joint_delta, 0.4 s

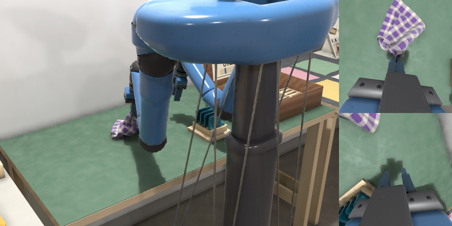R joints 0 18 108 0 -109 -65, 570 -219 926, 30 0 -96, 86 -43 27, 34. L joints -24 16 113 -8 -113 -2, 512 50 933, 28 0 -96, -36 -93 -11, 3. Torso joints 654. Base. Camera -880 863 1678, 74 -53 -42, -59 -81 -1

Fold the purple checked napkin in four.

R478497504495502573500 L526440603483508331501 B500500500
